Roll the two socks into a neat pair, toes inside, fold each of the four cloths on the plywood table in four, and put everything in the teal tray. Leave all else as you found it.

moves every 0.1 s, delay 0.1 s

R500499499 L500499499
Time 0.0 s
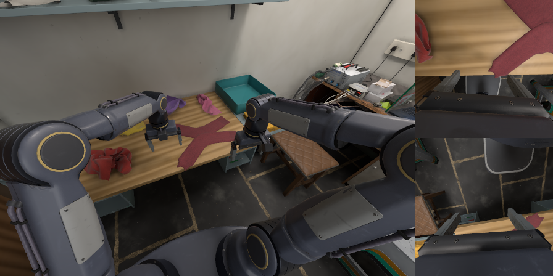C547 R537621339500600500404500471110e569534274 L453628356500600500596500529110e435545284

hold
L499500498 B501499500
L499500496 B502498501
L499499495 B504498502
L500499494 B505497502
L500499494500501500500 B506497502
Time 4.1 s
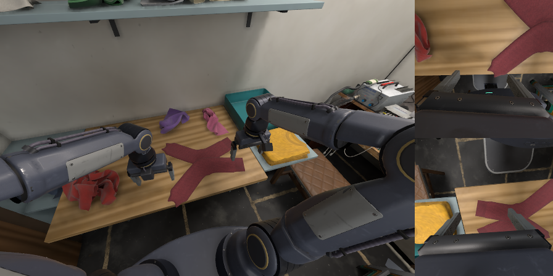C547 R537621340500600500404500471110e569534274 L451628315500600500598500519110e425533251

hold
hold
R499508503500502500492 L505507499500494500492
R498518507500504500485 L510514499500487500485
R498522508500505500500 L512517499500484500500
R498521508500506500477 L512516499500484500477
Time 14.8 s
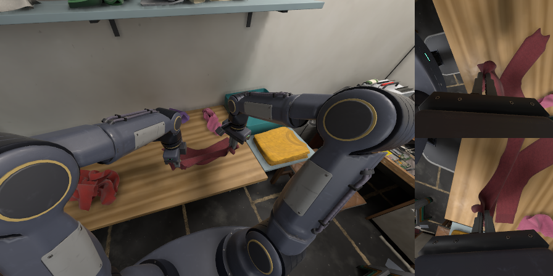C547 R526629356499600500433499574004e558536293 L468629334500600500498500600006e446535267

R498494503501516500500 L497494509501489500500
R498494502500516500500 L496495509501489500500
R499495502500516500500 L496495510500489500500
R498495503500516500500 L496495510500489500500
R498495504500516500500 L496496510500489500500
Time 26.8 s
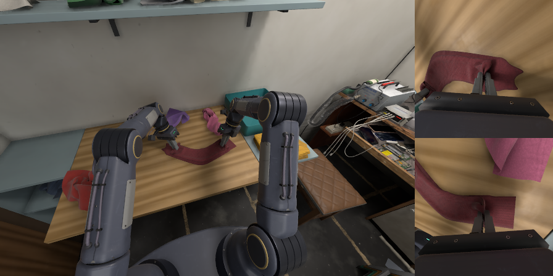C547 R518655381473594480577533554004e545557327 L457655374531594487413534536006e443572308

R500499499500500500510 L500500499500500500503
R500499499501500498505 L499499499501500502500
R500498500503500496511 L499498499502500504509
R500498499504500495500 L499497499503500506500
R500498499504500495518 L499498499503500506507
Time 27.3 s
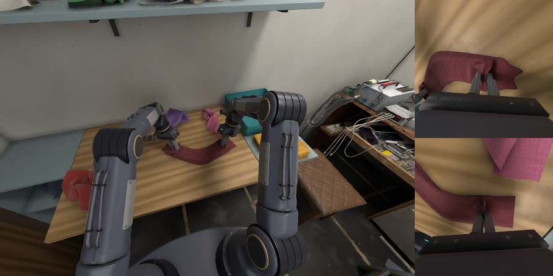C547 R518654381476596483578529555007e543555325 L456654374528595488412530536015e445570307

R501498500504500495500 L499498500503500506500
R502498501504500494500 L497500500503500506500
R503499501504500493500e495497497 L496500500503500507500
R504500502505500493503 L494500501503499508503
R506500504505499493500 L493500503504500509500
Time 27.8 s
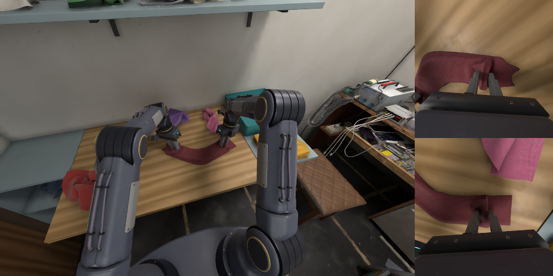C547 R519654382486598489581518556022e541553323 L455654374517598493409519537022e449567306

R508500505506499492500 L490500503504500509500
R510500506506499492500 L488500503504500509500
R511499506505499492500 L486500504503500508500
R512499507503500495500 L487500505502500505500
R513499508 L485499505
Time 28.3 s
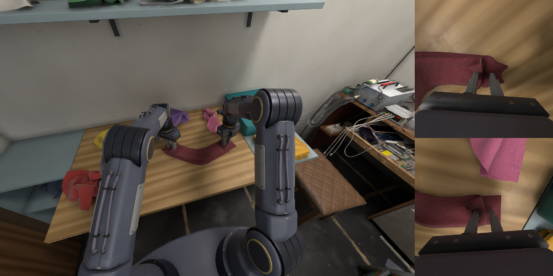C547 R524654385500600500581500559025e537552322 L449655377501600499407501538025e454567305

R515499508 L484499505
R514499508 L484498505
R512498507 L485498505
R511497507500499500506 L487497505501501500506
R509495505500498500500 L489496503500502500500
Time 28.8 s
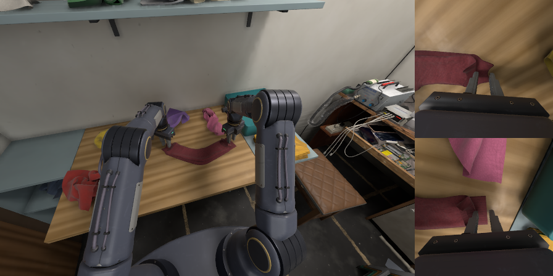C547 R531654389501600500581499558025e539553323 L442654380500600500407500538025e450569306

R507493504500496500511 L492493502500504500511
R506488503500495500500 L493488502500505500500
R505484502500494500504 L494484502500506500512
R504481502501494500500 L495481501500506500500
R503480501500495500500 L496481500500505500500
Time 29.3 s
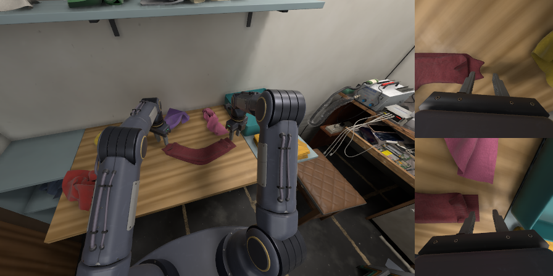C547 R535650392501600500577500564040e542553323 L438650382500600500410500544040e447569307

R501487500500497500500 L498487499
L499495499500501500500
R499499499
hold
hold
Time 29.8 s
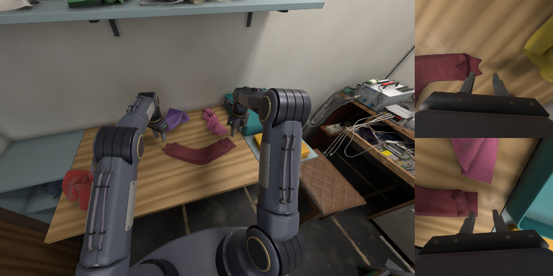C547 R536645393500600500574499568040e543552322 L437645382500600500413500549040e446568306

hold
R496499496500493500500
R492499493500486500497
R489499492500483500500
R490499493500484500500
R490500493500484500500
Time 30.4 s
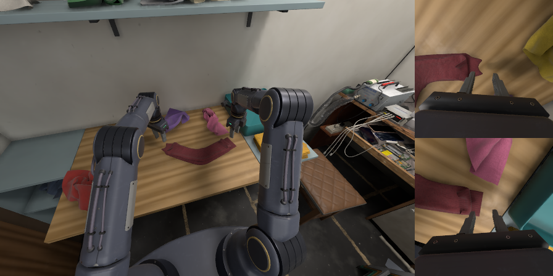C547 R532645391500600500559500580037e543551321 L437645382500600500413500549040e446568306

R490499493501484500497
R490499492500483500500
R490499493500483500500
R491500493500484500500
R491500493500484500497
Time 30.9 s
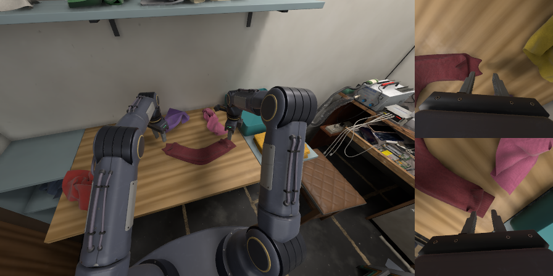C547 R528645388500600500535499594034e544549319 L437645382500600500413500549040e446568306

R491500493500483500500
R491500493500483500500
R490500493500484500500
R491500493500484500497
R491500493500484500500
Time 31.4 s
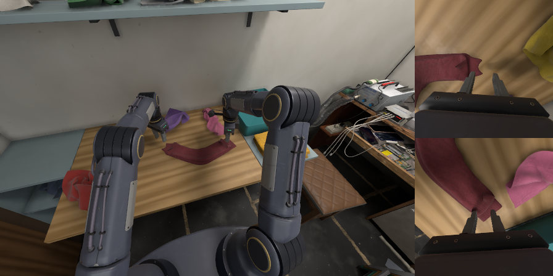C547 R523645384500600501506499600031e544548318 L437645382500600500413500549040e446568306

R491500493500484500500
R491500493500483500500
R491501493500484500500e504501501
R491503493500484500500
R490505493500485500500
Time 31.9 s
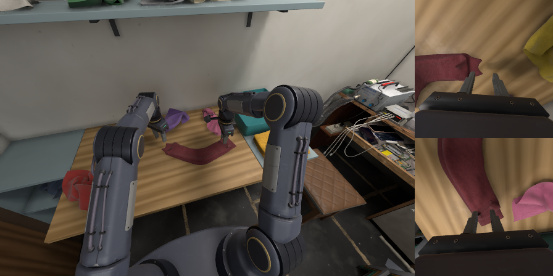C547 R519646381500600501476499597028e545548318 L437645382500600500413500549040e447568306

R489508492500485500500
R490511492500486500500
R492512494500486500500
R494511496500487500500
R497509497500491500500
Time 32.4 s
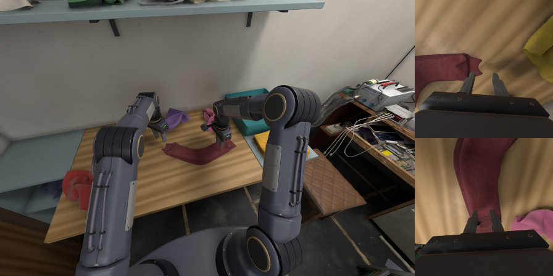C547 R514651378500600501450500587028e545549319 L437645382500600500413500549040e447568306

R500508499
R501508500
R502507500
R502505500
R502503501
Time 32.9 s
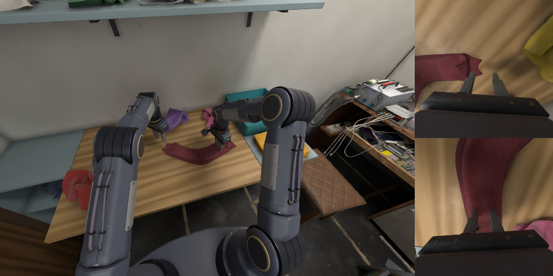C547 R514656378500600500444500583028e544551321 L437645382500600500413500549040e447568306

R503501502501500500497
R505500502
R507500503500500500500
R509499505500500500496
R510499506
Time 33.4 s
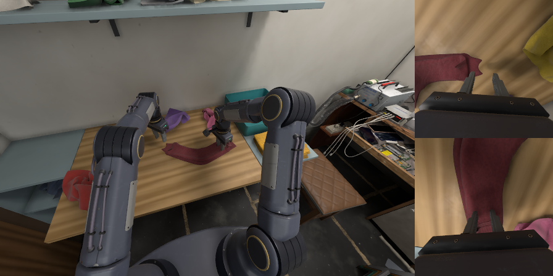C547 R516657380500600501444499583024e546552322 L437645382500600500413500549040e447568306

R511499506
R512500507
R512499507
R511499507500500500503
R511499507
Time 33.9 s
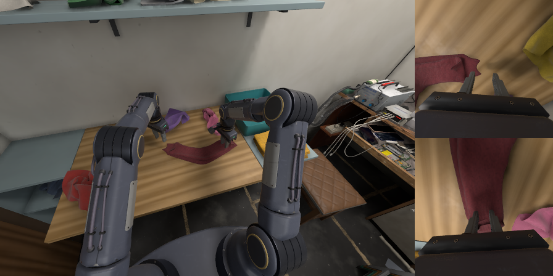C547 R522657383500600501444499583024e547553323 L437645382500600500413500549040e446568306

R511500506
R510499505
R510499506
R511499507
R510499506
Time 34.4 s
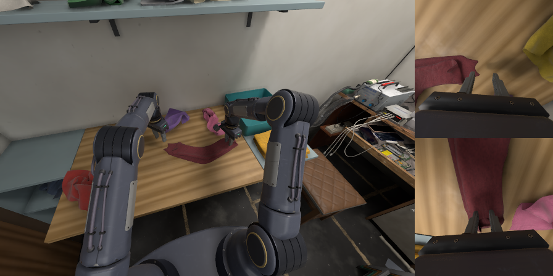C547 R527657387500600501444499583024e550555325 L437645382500600500413500549040e446568306

R510499506
R510500506500500500497
R509499506
R508499505
R508499504
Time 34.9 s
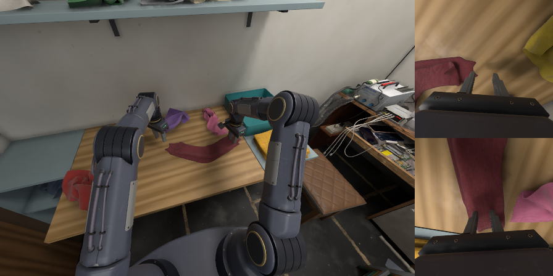C547 R533657391499600500444499583027e552557326 L437645382500600500413500549040e446568306

R507496503500497500504
R506491503500493500505
R505485503501491499500
R505480502501491499506
R504476502500491500500
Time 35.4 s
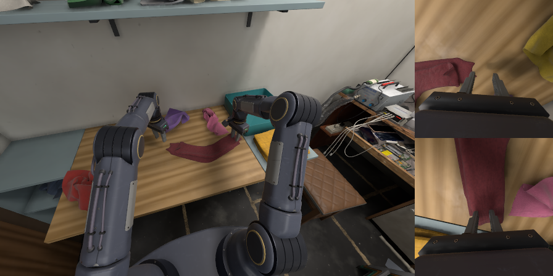C547 R536654393500600501437499578029e553557326 L437645382500600500413500549040e446568306

R503476502500491500500
R501484501500494500500
hold
R500498499
hold
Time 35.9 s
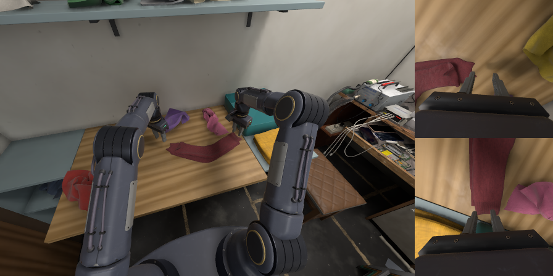C547 R538645394500600501428499570030e555555324 L437645382500600500413500549040e446568306

L501500498
L509502497501498500500
L517504495501496500497
L519505494500495500500
L518506494500495500500
L516507495500495500500
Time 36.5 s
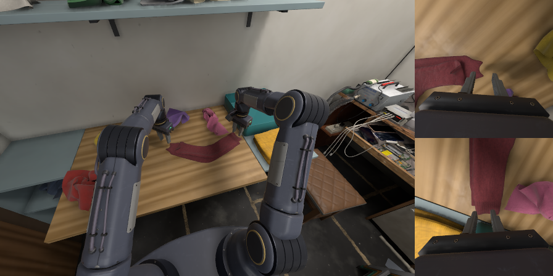C547 R538645394500600501428499570030e555555324 L444647381500600500410500544037e450567305

L514507496500495500497
L510507497500494499500
L508508497500494499500
L505508497500496500500
L504508497
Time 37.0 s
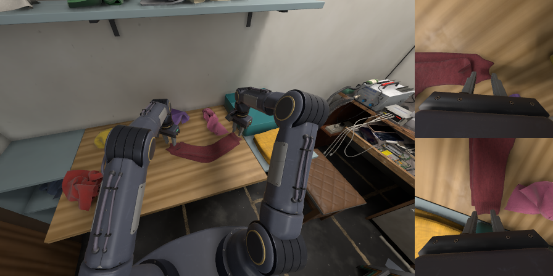C547 R538645394500600501428499570030e555555324 L450651379500600500406500534034e454567305

L503508498500499500500
L502509498500498500500
L501510498
L500509498500499500500
L500505498
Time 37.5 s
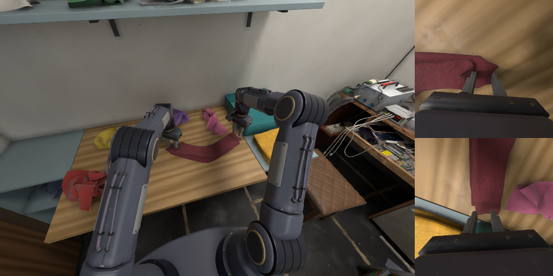C547 R538645394500600501428499570030e555555324 L451656379500600500405500532034e456568306

hold
hold
hold
L499500499
hold
L500501499
L500501499
hold
L499501499
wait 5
L500502499
hold
hold
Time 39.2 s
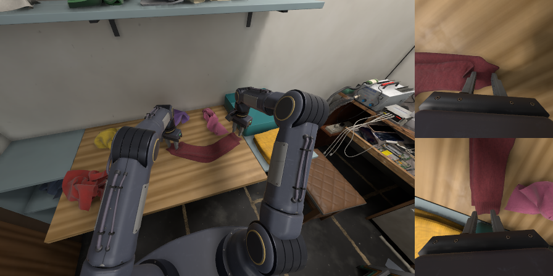C547 R538645394500600501428499570030e555555324 L451657379500600500405500532034e456569306

L499501499501499500495
L500501498
L501501498500500500490
L502501498
L502500499500500500495
L503500498
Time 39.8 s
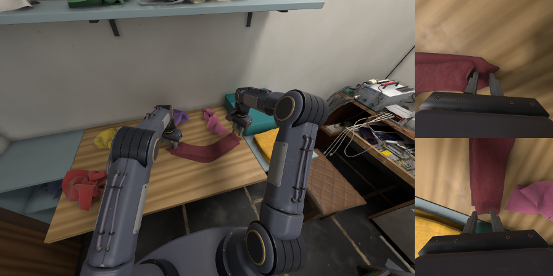C547 R538645394500600501428499570030e555555324 L452658378500600500405500531019e456569306

L502500498501500500495
L502501498
L501501498500500500496
L502501498
L502501498500500500497
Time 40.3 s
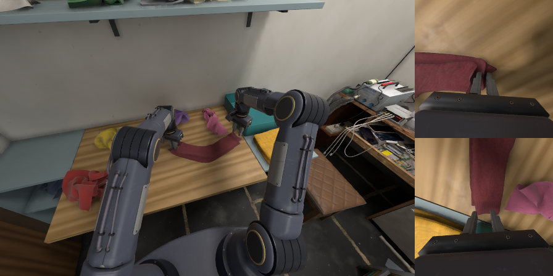C547 R538645394500600501428499570030e555555324 L453658378500600500405500531010e457569306

L503501498
L502501498500500500495
L502501498
L502501498
hold
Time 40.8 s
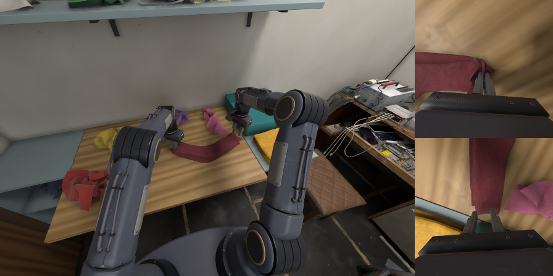C547 R538645394500600501428499570030e555555324 L454658378500600500405500531002e457568305

hold
L501502498
hold
L501501498
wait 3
L502495497501500504500
L503490496503500509500
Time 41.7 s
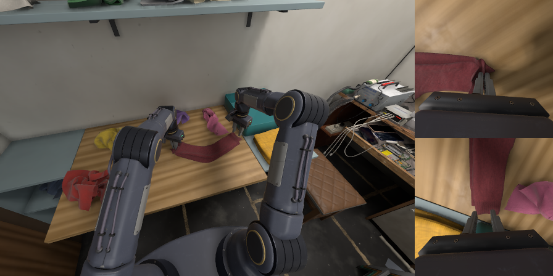C547 R538645394500600501428499570030e555555324 L455657378498600501405498531002e459568305

L504487497504500512500
L503488497504500512500
L504491497504500511500
L505493497504500511500
L506494496504500512500e528504491
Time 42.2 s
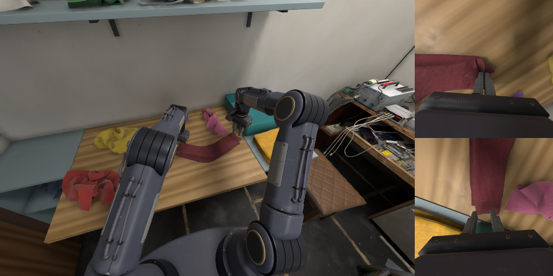C547 R538645394500600501428499570030e555555324 L457652377480598507407478530002e468565300

L506494497504500512500e533508490
L506496497504500511500e534512490
L506498497504500511500e534515490
L507499496504500511500e533517490
L507500496504500511500e530518490
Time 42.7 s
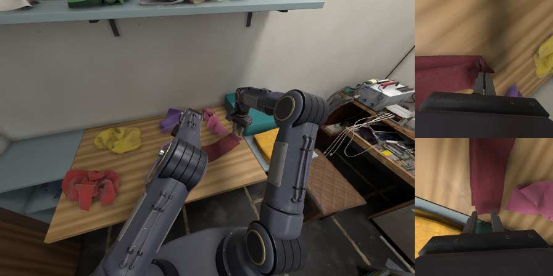C547 R538645394500600501428499570030e555555324 L460651375460591513414458528002e485569295

L507502496504500512500e531523490
L506503496503500512500e532529489
L507504496504500511500e534535488
L506505497504500510500e529535489
L504503498502500507500e516523494
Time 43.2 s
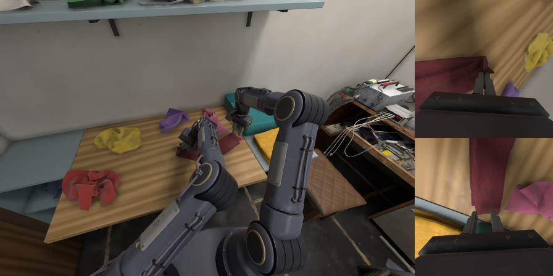C547 R538645394500600501428499570030e554555324 L464652374442579519425439525002e502582288

Le505510499
hold
hold
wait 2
L499499499501500499510
L499499499501500499505
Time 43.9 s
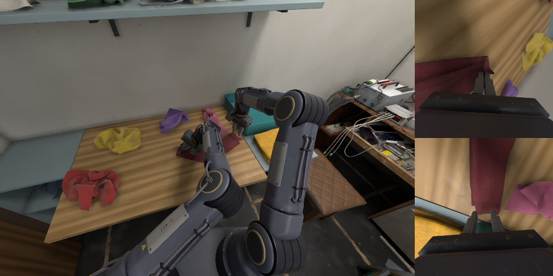C547 R538645394500600501428499570030e554555324 L465653374439577519427436524002e506588287

L500499498500500500507e502505500
Le503508500
L500500499
L499500499500500500510
L499499499
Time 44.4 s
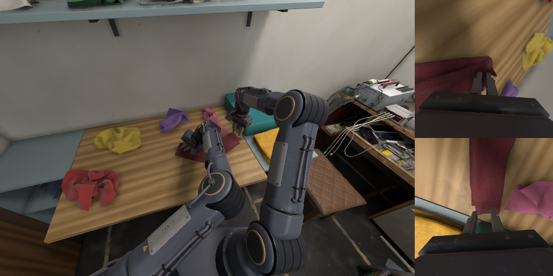C547 R538645394500600501428499570030e554555324 L465653374439577520427436524014e507589286

L500499499
hold
L502499498e503505499
L505499497e505507497
L509498496e505506496
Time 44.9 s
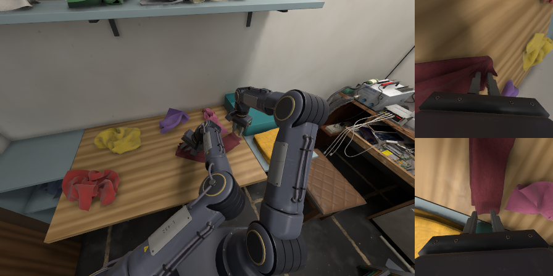C547 R538645394500600501428499570030e554555324 L466653373439577520427436524014e508591285

L511498495e505505495
L512496494e504501495
L512496495500500499506
L509494496499500496500
L507491496498500492511
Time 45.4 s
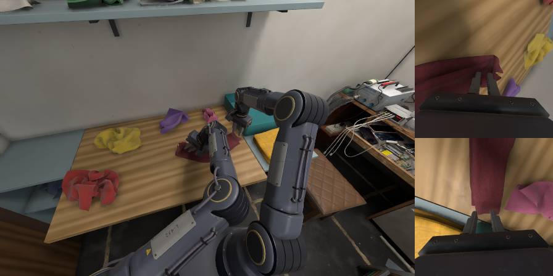C547 R538645394500600501428499570030e554555324 L472652372440577519427437524015e510591283

L505488496497500489500
L505486497496500489505
L504487498496500489500
L502490498496500489505
L500494499496500487500
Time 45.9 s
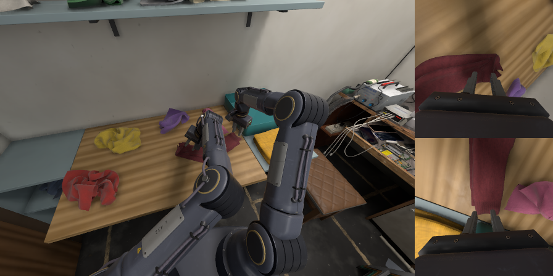C547 R538645394500600501428499570030e554555324 L475646371455588515416453528035e505581284

L498497499495500486505
L495499500495500486500
L493499501496500486505
L490499502496500486500
L488500503495500486505
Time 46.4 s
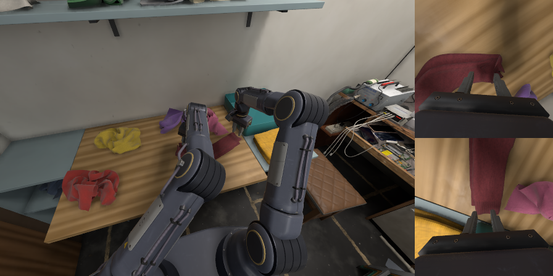C547 R538645394500600501428499570030e555555324 L473645371479597507407478531045e494572290

L485499504495500486500
L484499504495500486500
L490499502497500490500
L495499501
hold
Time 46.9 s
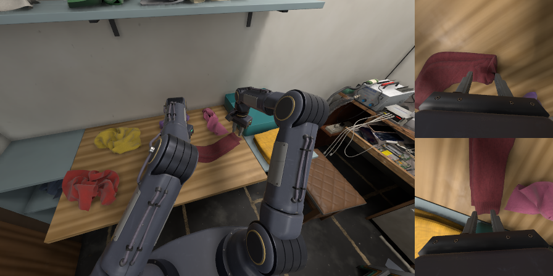C547 R538645394500600501428499570030e555555324 L467645373500600500405501531050e480568298

hold
R498495498500499500505 L493492496500506500503
R497491498500498500509 L487484493500513500505
R496489497500497500500 L484479492500515500500
R496490497500497500507 L483480492500515500500
